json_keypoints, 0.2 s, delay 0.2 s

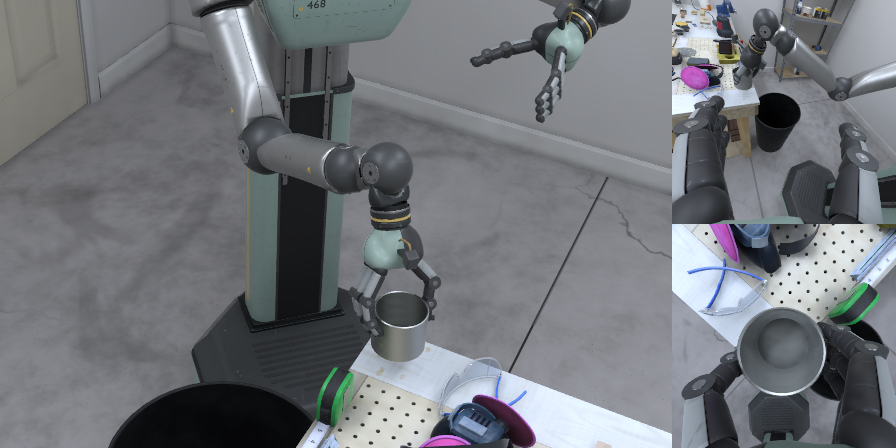R 724 -102 1006, 40 0 -92, 2 -100 1, 78, tips 0 -50 145, 23 42 147, 0 46 147, -23 39 147. L 443 193 1216, 29 -87 -40, -92 -36 13, 126, tips 0 76 145, 23 -74 147, 0 -74 147, -23 -74 147. Camera 1773 -616 2082, -74 28 -61, 32 95 5
{"right": {"points": [675.9, -102.8, 1115.5, 723.3, -53.4, 1005.4, 725.3, -151.5, 1006.0], "thumb": [0.0, -50.1, 145.0], "index": [23.0, 41.7, 146.8], "middle": [0.0, 45.7, 146.8], "ring": [-23.0, 39.3, 146.8]}, "left": {"points": [408.9, 297.2, 1264.3, 375.8, 166.4, 1225.3, 510.7, 219.3, 1206.7], "thumb": [0.0, 75.8, 144.9], "index": [23.0, -74.1, 146.5], "middle": [0.0, -74.1, 146.5], "ring": [-23.0, -74.1, 146.5]}}

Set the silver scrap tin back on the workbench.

{"right": {"points": [675.1, -102.1, 1070.1, 723.3, -60.4, 960.2, 725.0, -143.6, 961.0], "thumb": [0.0, -30.9, 143.9], "index": [23.0, 30.0, 145.8], "middle": [0.0, 36.1, 146.6], "ring": [-23.0, 29.2, 145.9]}, "left": {"points": [408.9, 297.2, 1264.4, 375.8, 166.4, 1225.3, 510.7, 219.3, 1206.9]}}
